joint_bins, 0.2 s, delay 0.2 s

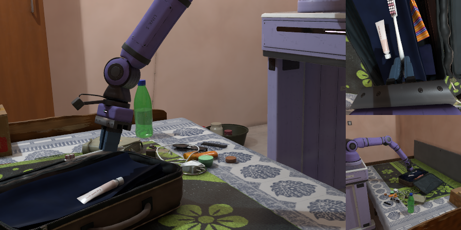R joints -18 87 -25 64 -109 -26 122, 1006 2 165, 30 10 -95, 23 -97 -3, 9. Camera 1316 1106 511, -40 -89 -23, -91 42 -4

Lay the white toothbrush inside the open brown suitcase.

128 128 128 127 128 128 128 0
